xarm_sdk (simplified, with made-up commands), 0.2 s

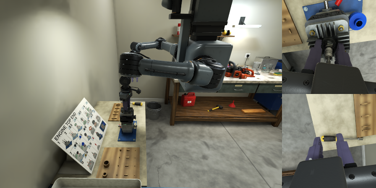R 399 -326 302, -1 26 -97, 100 0 -1, 30. L 439 2 234, 0 0 -100, -35 -94 0, 30. Base. Camera 326 835 772, 1 -89 -46, -100 -2 0
right.set_servo_cartesian([399.1, -325.9, 301.8, -179.7, -15.0, 89.9])
right.set_gripper_position(271)
left.set_servo_cartesian([438.7, 1.5, 233.5, -179.8, 0.0, -20.4])
left.set_gripper_position(267)
base.move(0.0, 0.0, 0.0)

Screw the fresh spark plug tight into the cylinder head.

right.set_servo_cartesian([399.1, -325.9, 301.5, -179.7, -15.0, 89.9])
left.set_servo_cartesian([438.6, 1.7, 233.4, -179.9, 0.0, -8.5])
left.set_gripper_position(87)
base.move(0.0, -0.1, 0.0)
